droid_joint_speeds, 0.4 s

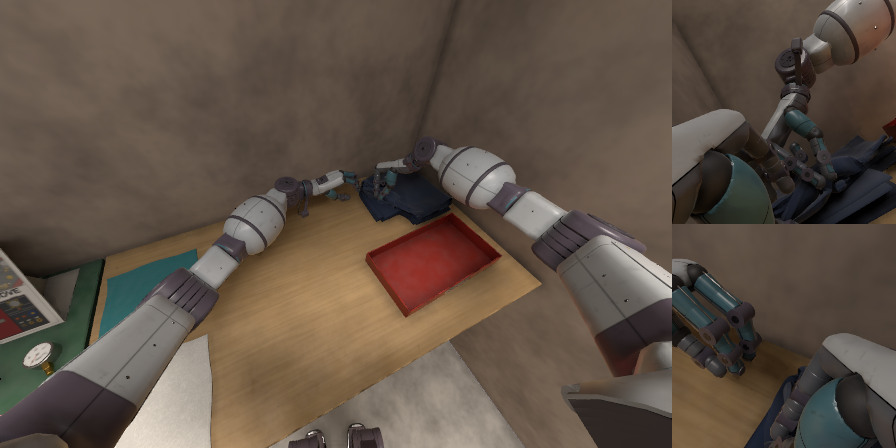R joints 69 42 -57 69 89 -56 -8, 816 -253 69, -24 30 -92, 89 45 -8, 0, tips 20 39 152, 26 57 153, 9 56 79. L joints 60 14 -49 61 123 -42 -88, 816 -145 85, 21 -69 -69, -20 66 -72, 30, tips 21 -33 154, 30 -83 155, 6 -83 154. Torso joints 525. Base. Camera 157 -9 695, 64 -7 -77, -12 -99 0

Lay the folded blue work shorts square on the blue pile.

[-0.01, 0.05, -0.04, 0.13, -0.18, 0.10, 0.19, 1.00, 0.000, 0.000, 0.000, 0.000, 0.000, 0.000, 0.000, 0.000, 0.000, 0.00, 0.00, 0.00, 0.00, 0.00, 0.00, 0.00, 0.76, 0.000, 0.000, 0.000, 0.000, 0.000, 0.000, 0.000, 0.000, 0.000, 0.000, 0.000, 0.000, 0.000]
